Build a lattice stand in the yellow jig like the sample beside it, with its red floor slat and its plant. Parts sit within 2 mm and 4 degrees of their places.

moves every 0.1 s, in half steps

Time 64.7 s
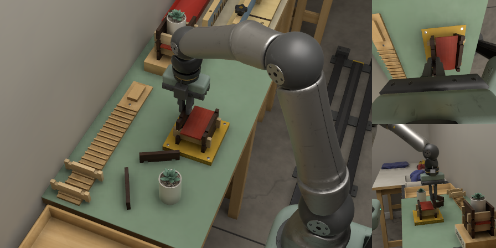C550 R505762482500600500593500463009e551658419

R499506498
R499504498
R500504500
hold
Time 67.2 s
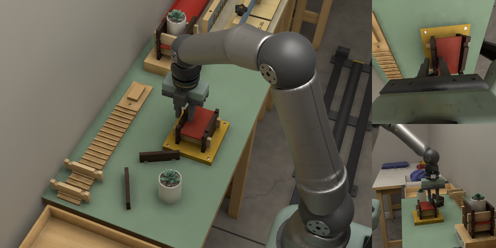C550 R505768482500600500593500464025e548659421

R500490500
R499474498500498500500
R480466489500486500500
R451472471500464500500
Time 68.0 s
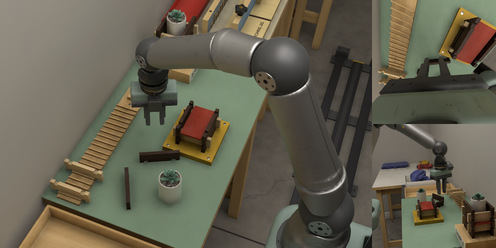C550 R483761470500600500599500515025e545660418

R416500451500442500500
R414500450500440500500
R414500450498440501500
R416502451498442501500
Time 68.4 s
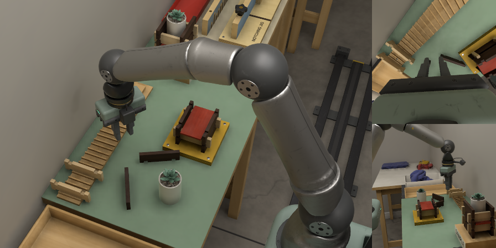C550 R464761459500600500582500557025e537664418

R416504451500442500500
R413512451501442502500
R422520456500446500500
R437528464500454500500
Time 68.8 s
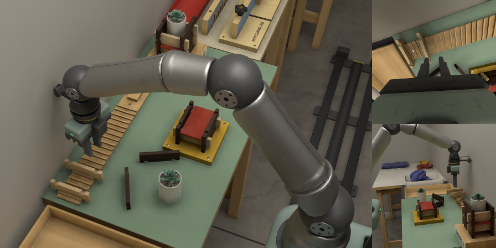C550 R447764449501600500551499586025e526671419

R454530474498464501500
R473524484498476501500
R485518492501488502500
R493512495501496502500
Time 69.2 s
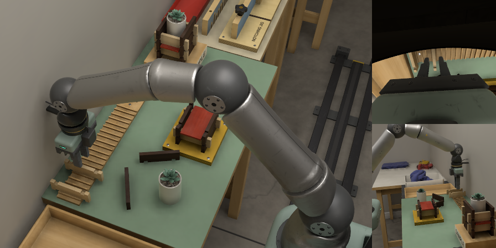C550 R441769445500600500536500593025e520675419

R499506498
hold
R501502502
hold
hold
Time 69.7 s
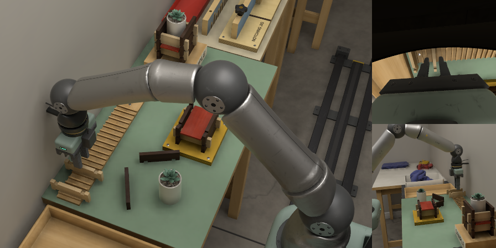C550 R441770445500600500536500593025e520675419

hold
R503512500
R503526500
R503536500
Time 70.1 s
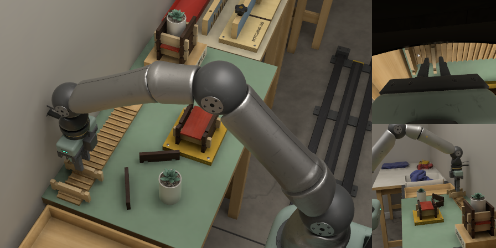C550 R441773445500600500536500593025e520676420

R501538502
R500528500
R500518500
R500508500
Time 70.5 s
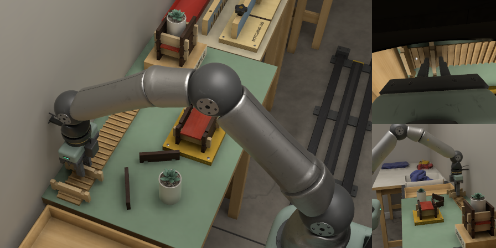C550 R441779445500600500536500593025e518678420

hold
R500500500500500500476
hold
hold
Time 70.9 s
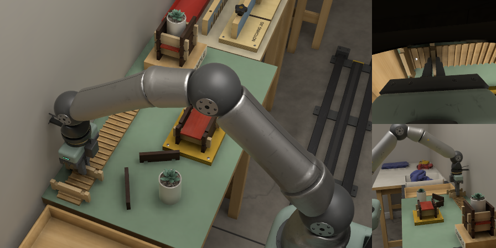C550 R441779445500600500536500593009e517678420

hold
R500496500
R501480502
R504458502
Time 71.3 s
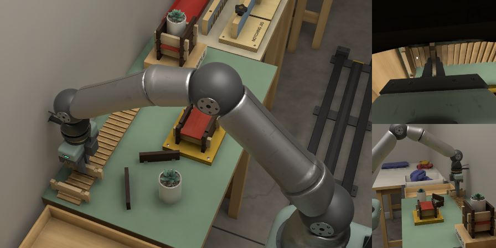C550 R441778445500600500536500593009e518677420

R518436511
R535420520
R555420530
R570432538
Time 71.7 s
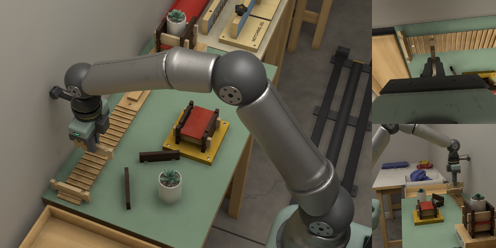C550 R449762450500600500536500593009e528669420

R579452546
R588468551
R593484552
R595494552
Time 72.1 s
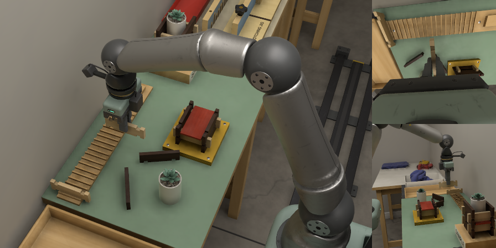C550 R468754460499600500536500593009e542661420

R594500554
R594500554
R594500554
R594500554
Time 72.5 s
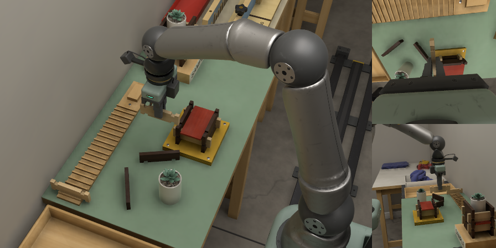C550 R492754474500600500536500593009e553657420

R595500552
R591502551
R583506547
R571510539499498498500
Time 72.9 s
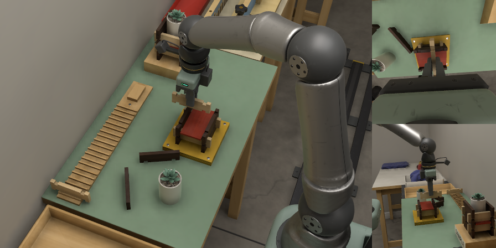C550 R509755483499600500536500593009e560655421

R550514528
R528516518
R513514510
R504510502
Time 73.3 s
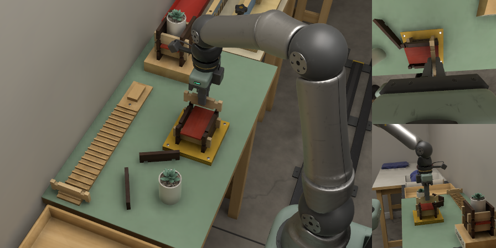C550 R517758488500600499536501593009e561655422

R500508500
R500508500
hold
R499502498
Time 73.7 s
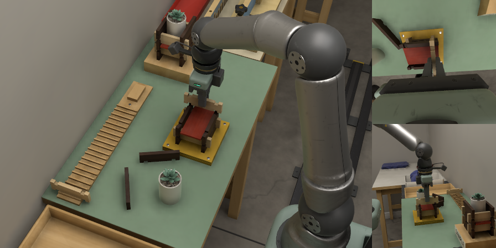C550 R517759488500600499536500593009e561656423

hold
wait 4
R501502502
R501504502500502500500
R500506500
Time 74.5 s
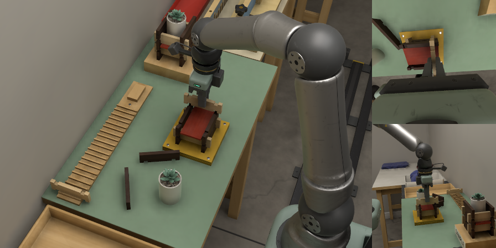C550 R517760488500600499536500593009e561656423

R499508498500502500500
R500510500
R500510500
R500510500
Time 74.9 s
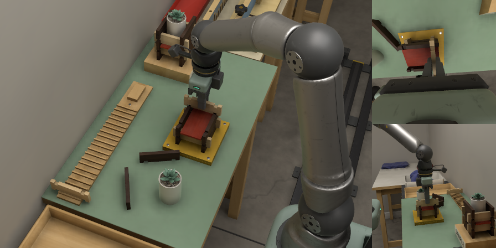C550 R517762488500600499537501593009e560656424

R500510500
R500510500
R500510500
R500506500
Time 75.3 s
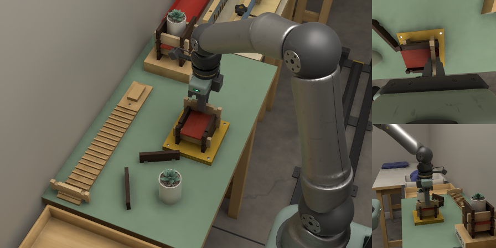C550 R517764488500600499537500593009e559656425

R500504500
hold
hold
R500500500
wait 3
R500500500500500500516
hold
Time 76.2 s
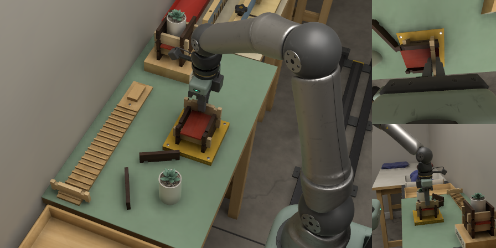C550 R517764488500600500537500593010e559656425

hold
hold
R500494500
R500478500
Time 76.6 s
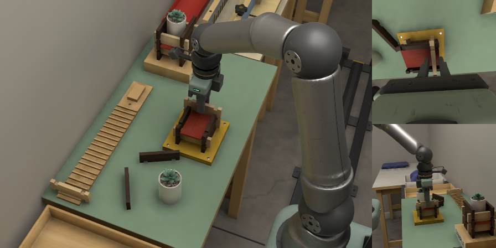C550 R517763488500600499537500593025e559656424

R488466492
R460464471
R433474452
R419488443
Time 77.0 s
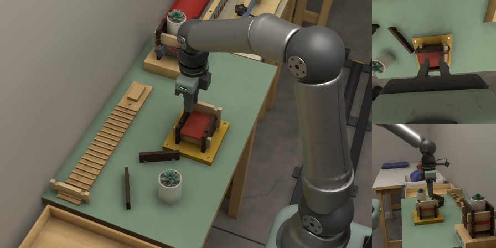C550 R506756480500600500537500593025e560655421

R415498441
R414500440
R414500437
R414500437
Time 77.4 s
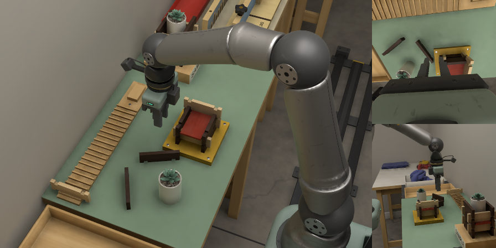C550 R489756469500600500537500593025e553657419

R412500438
R414500440
R415500438
R415500438
